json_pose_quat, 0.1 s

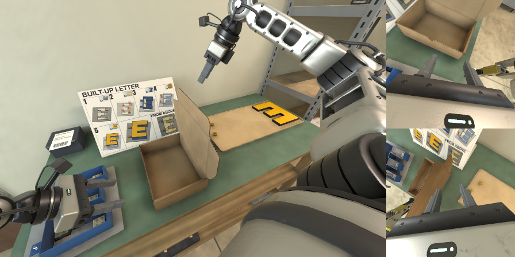R 473 -403 351, 38 22 -90, 49 -87 -1, 44. L 394 -10 139, 0 -77 -64, -100 0 0, 64. Base. Head -39 39. Camera 106 -54 527, 60 -49 -63, -63 -77 0
{"right": {"position": [0.473, -0.403, 0.351], "rotation": [0.061, -0.942, -0.247, -0.220], "gripper": 0.044}, "left": {"position": [0.394, -0.010, 0.139], "rotation": [0.298, 0.639, -0.642, 0.300], "gripper": 0.064}, "base": [0.000, 0.000, 0.000], "head": [-0.684, 0.683]}

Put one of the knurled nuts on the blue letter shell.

{"right": {"position": [0.478, -0.453, 0.333], "rotation": [0.054, -0.939, -0.291, -0.175]}, "left": {"position": [0.394, -0.010, 0.138], "rotation": [0.299, 0.639, -0.642, 0.300]}}
